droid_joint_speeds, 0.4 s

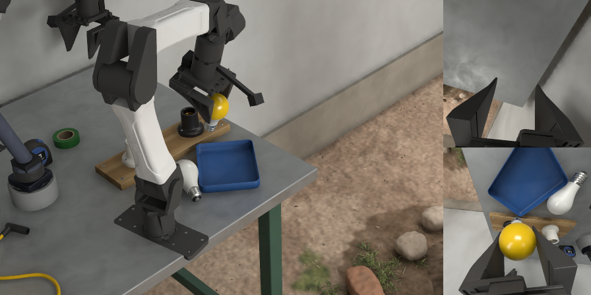R joints 4 -12 112 73 71 -89, 308 -267 937, 11 34 -93, -99 -6 -14, 58. L joints 12 28 71 85 90 11, 389 225 918, -6 2 -100, 0 100 2, 75. Camera -745 -1097 1771, 65 51 -57, 58 -81 -6

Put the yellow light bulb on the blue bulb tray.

[-0.49, -0.03, 0.45, -0.38, -0.41, 0.49, 0.27, 0.00, 0.00, 0.00, 0.00, 0.00, 0.00, 0.00]
